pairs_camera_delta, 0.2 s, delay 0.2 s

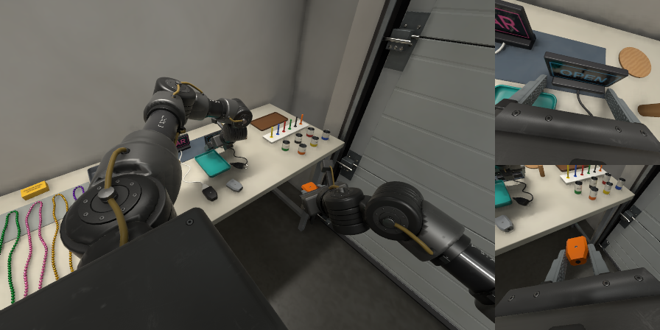R 194 78 606, -1 -5 100, 94 -35 -1, 39. L -136 -98 942, -43 12 90, 81 -39 44, 110. Camera 1369, 0 -75 -66

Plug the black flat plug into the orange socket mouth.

R: position x=+0 y=+0 z=+0 grip=-10 | L: position x=+21 y=-24 z=-56 rotation rx=-0.1 ry=+2.2 rz=+2.6 grip=-4
